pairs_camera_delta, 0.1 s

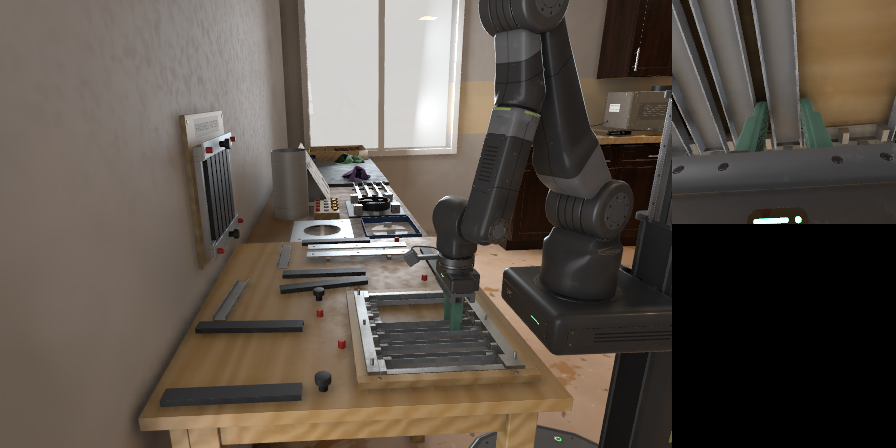R 237 202 863, 3 96 29, -3 -29 96, 32. Base. Camera 464, -3 -96 -29

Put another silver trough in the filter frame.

position x=+0 y=-3 z=-1 rotation rx=-0.1 ry=-0.1 rz=+0.0 | base forward=+0 left=+0 turn_left=+0.0
